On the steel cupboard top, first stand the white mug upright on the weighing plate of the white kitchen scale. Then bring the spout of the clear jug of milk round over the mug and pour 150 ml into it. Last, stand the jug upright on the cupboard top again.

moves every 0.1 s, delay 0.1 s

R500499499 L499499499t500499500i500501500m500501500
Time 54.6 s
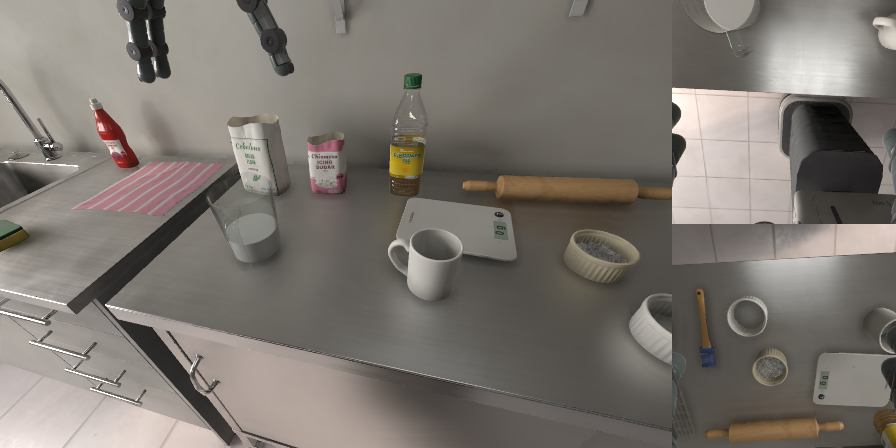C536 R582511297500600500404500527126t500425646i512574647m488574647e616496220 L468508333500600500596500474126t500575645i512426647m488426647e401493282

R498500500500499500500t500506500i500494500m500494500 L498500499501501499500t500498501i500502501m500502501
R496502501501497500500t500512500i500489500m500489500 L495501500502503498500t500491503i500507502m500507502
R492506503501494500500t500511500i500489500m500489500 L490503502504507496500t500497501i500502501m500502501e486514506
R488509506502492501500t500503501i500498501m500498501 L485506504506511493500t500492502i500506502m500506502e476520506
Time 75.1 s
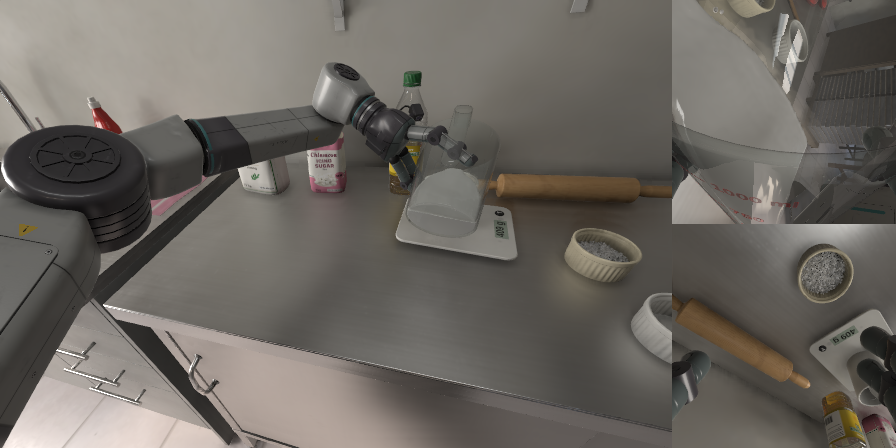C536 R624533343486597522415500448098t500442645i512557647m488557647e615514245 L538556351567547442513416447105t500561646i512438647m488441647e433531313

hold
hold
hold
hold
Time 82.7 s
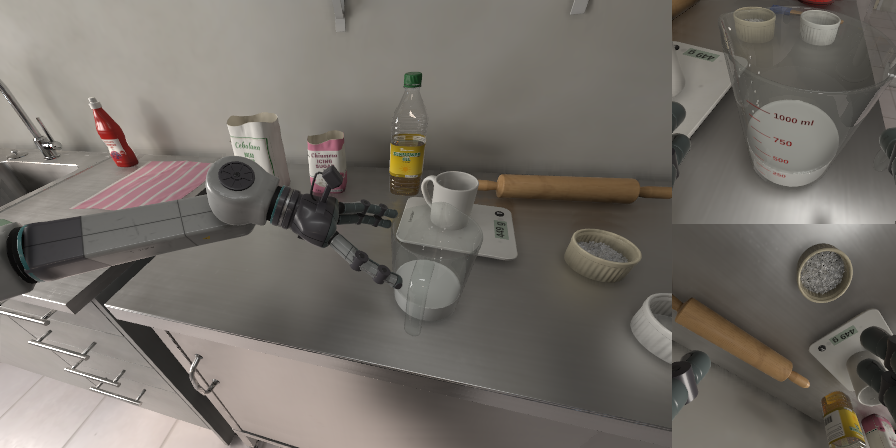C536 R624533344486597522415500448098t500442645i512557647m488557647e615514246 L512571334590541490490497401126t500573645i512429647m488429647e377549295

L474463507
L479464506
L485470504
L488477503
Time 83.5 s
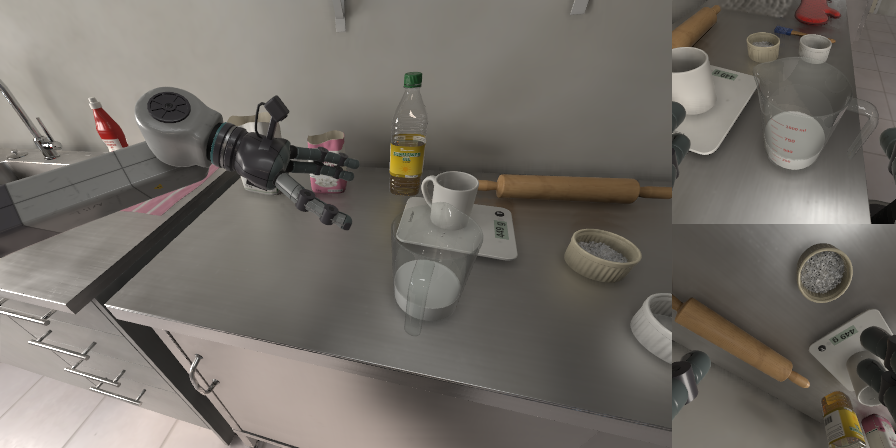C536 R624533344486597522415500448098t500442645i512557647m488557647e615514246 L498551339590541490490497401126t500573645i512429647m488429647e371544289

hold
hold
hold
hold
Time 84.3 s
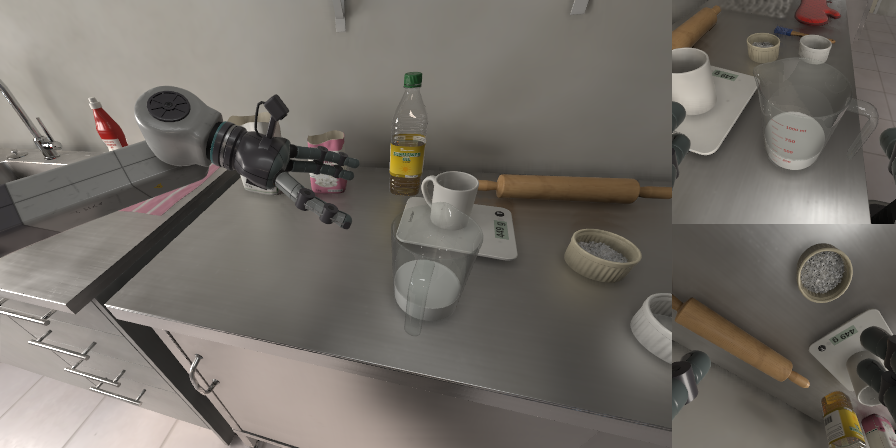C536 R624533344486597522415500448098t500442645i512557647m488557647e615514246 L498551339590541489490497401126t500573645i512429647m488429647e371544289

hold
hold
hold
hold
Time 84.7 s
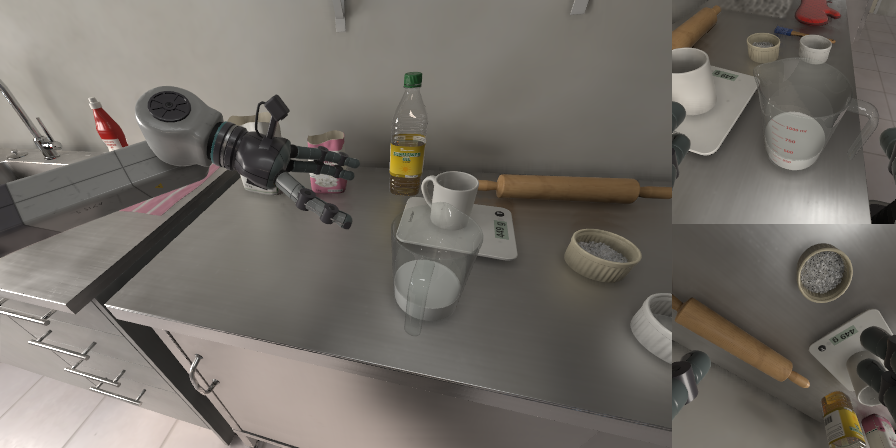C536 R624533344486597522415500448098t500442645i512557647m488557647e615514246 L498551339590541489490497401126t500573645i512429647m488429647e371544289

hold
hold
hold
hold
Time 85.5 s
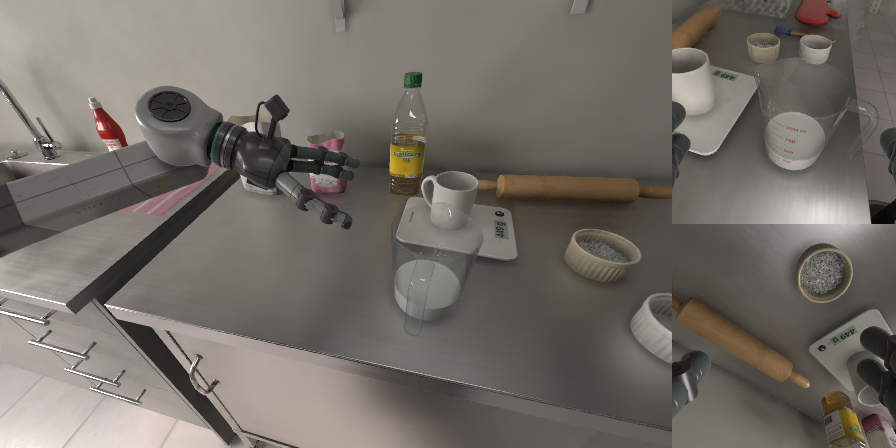C536 R624533344486597522415500448098t500442645i512557647m488557647e615514246 L498551339590541489490497401126t500573645i512429647m488429647e371544289

hold
hold
hold
hold
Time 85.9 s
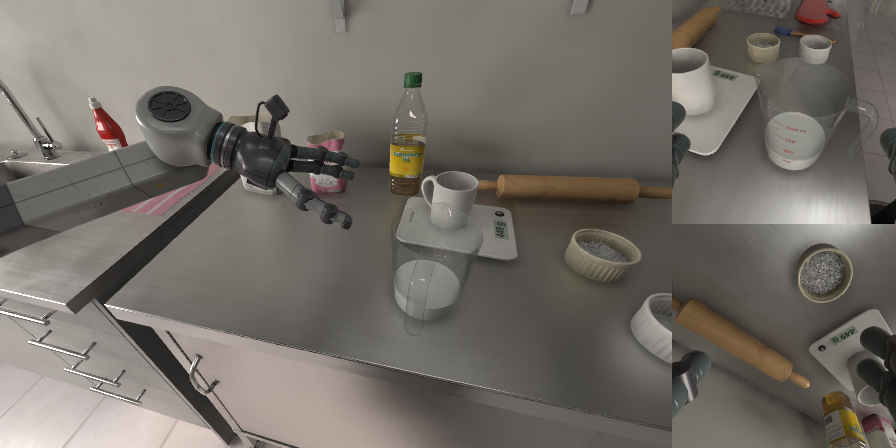C536 R624533344486597522415500448098t500442645i512557647m488557647e615514246 L498551339590541489490497401126t500573645i512429647m488429647e371544289

done
